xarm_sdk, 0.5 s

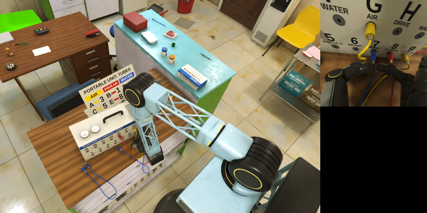R 627 -3 33, 75 -27 -61, -22 -96 16, 13, tips 0 -19 158, 30 125 157, 0 18 160, -30 124 157. Base. Camera 147 449 1303, 36 -47 -80, -70 -71 9
arm.set_servo_cartesian([627.4, -2.6, 33.2, 165.4, -51.0, -1.4])
arm.set_gripper_position(74)
arm.move_thumb(0.0, -19.0, 157.5)
arm.move_index(30.3, 125.1, 156.6)
arm.move_middle(0.0, 17.6, 160.0)
arm.move_ring(-30.3, 124.4, 157.0)
base.move(0.0, 0.0, 0.0)

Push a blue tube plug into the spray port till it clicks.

arm.set_servo_cartesian([627.3, -2.2, 31.8, 165.4, -51.1, -1.4])
arm.set_gripper_position(34)
arm.move_thumb(0.0, -15.2, 156.0)
arm.move_index(30.3, 123.1, 158.6)
arm.move_middle(0.0, 10.5, 157.0)
arm.move_ring(-30.3, 121.9, 159.0)
